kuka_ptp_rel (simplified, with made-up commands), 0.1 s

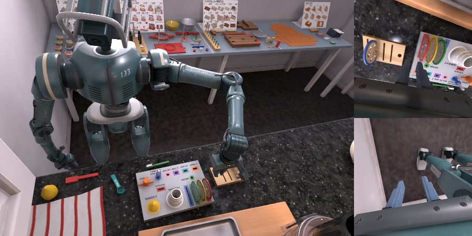R joints 2 27 -113 25 30 19 -113, 3 -334 478, -8 26 -96, -21 94 28, 40. L joints 101 59 -103 85 -84 88 27, 501 374 1069, -1 0 -100, 2 -100 0, 16. Torso joints 485. Base. Camera 801 24 1814, -61 26 -74, 27 96 12

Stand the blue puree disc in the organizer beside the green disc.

R: PTP_REL {A1 0.00, A2 0.03, A3 0.04, A4 0.06, A5 0.01, A6 -0.04, A7 -0.06}
L: PTP_REL {A1 0.01, A2 2.46, A3 0.24, A4 -0.39, A5 -0.51, A6 0.16, A7 -3.04}
